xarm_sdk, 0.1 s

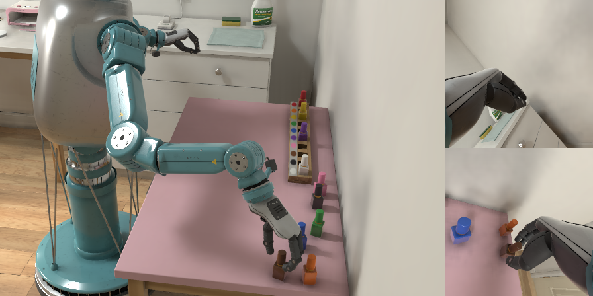R 303 -799 817, 0 0 -100, 38 -93 0, 38, tips 16 20 124, 21 74 125, 4 74 125. L 476 337 854, 71 1 -71, -71 -1 -71, 0, tips 14 -43 124, 21 -53 125, 4 -49 125. Base. Camera -112 -1529 1560, 31 81 -51, 94 -34 3
right.set_servo_cartesian([303.2, -799.4, 816.6, -179.8, 0.1, 22.1])
right.set_gripper_position(339)
right.move_thumb(15.6, 20.3, 124.3)
right.move_index(20.9, 73.5, 124.9)
right.move_middle(4.1, 73.6, 125.1)
left.set_servo_cartesian([475.9, 337.2, 854.0, -135.0, -0.1, -89.2])
left.set_gripper_position(0)
left.move_thumb(14.1, -42.9, 123.6)
left.move_index(21.1, -52.7, 125.0)
left.move_middle(4.0, -49.4, 124.9)
base.move(0.0, 0.0, 0.0)

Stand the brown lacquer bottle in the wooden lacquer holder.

right.set_servo_cartesian([307.0, -800.4, 816.6, -179.8, 0.1, 22.1])
right.set_gripper_position(338)
right.move_thumb(15.6, 20.4, 124.3)
right.move_index(20.9, 73.6, 124.9)
left.set_servo_cartesian([475.9, 337.2, 854.0, -135.0, -0.2, -89.2])
left.move_thumb(13.2, -45.1, 122.7)
left.move_index(20.6, -50.9, 124.3)
left.move_middle(4.2, -48.8, 125.2)
base.move(-0.1, -0.1, 0.0)
